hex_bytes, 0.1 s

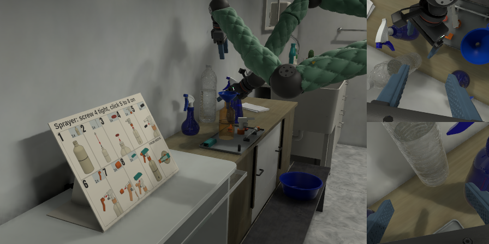R 220 386 1759, -55 60 58, 78 11 62, 102. L 184 152 1651, 16 93 32, -35 36 -87, 52. Base. Camera 535, 0 28 96, 100 0 0

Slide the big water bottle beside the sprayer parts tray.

8097E486C7DB9077A51297247288A06E582D94C861800800800
